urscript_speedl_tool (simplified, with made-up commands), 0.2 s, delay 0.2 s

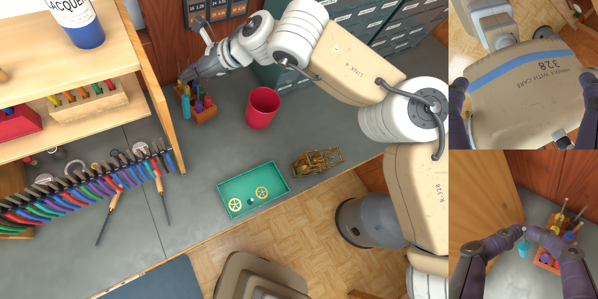R -68 438 388, -67 70 25, 51 18 84, 0, tips 0 -7 146, 0 9 146. L 54 323 -324, 48 86 17, 35 -37 86, 126, tips 0 75 146, 0 -74 147. Camera 664, 7 92 39, 100 -8 0

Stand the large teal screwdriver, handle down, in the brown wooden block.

right: speedl(in_tool([0.050, 0.045, 0.041, -0.15, 0.05, 0.23]), a=5)
right: rq_move(255)
right: set_thumb([0.000, 0.000, 0.000])
right: set_index([0.000, 0.000, 0.000])
left: speedl(in_tool([0.000, 0.000, 0.000, 0.00, 0.00, 0.00]), a=5)
left: rq_move(0)
left: set_thumb([0.000, 0.000, 0.000])
left: set_index([0.000, 0.000, 0.000])
